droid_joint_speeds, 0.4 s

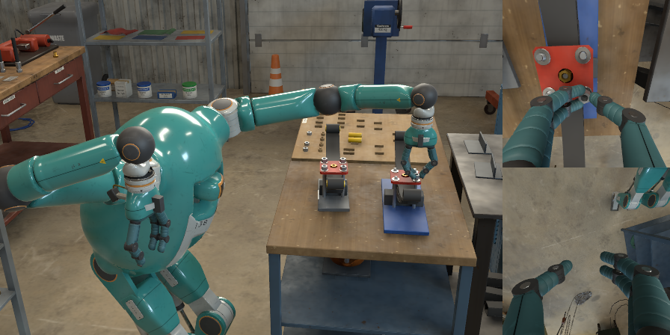R joints 115 136 -63 122 121 -108 -71, 267 -460 233, 0 0 -100, 0 100 0, 40, tips 0 -29 145, 12 28 146, -12 28 146. L joints 115 57 -69 46 -90 100 25, 667 329 130, 0 0 -100, 98 17 0, 6, tips 0 12 145, 12 -10 146, -12 -11 146. Torso joints 382. Base. Camera 917 -1311 886, -40 82 -41, 91 42 -4

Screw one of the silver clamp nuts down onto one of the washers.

[0.00, 0.00, 0.00, 0.00, 0.00, 0.00, 0.00, 0.68, 0.000, 0.000, 0.000, 0.000, 0.000, 0.000, 0.000, 0.000, 0.000, 0.00, -0.02, 0.00, -0.02, -0.01, 0.02, -2.09, 1.00, 0.000, 0.000, 0.000, 0.000, 0.000, 0.000, 0.000, 0.000, 0.000, 0.000, 0.000, 0.000, 0.000]
